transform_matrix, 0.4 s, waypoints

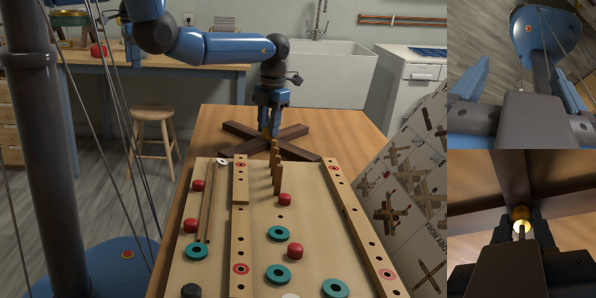R 460 -186 51, 0 0 -100, -31 95 0, 33. L 165 205 176, 0 0 -100, 0 -100 0, 94. Base. Camera -48 -1035 438, 36 83 -42, 92 -39 3
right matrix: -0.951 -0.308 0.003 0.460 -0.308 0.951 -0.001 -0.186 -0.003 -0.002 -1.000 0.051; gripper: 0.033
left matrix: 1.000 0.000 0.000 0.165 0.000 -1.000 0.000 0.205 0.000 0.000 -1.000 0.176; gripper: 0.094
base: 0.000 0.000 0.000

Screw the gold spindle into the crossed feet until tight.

right matrix: -0.950 -0.311 0.003 0.460 -0.311 0.950 -0.001 -0.186 -0.002 -0.002 -1.000 0.049; gripper: 0.045
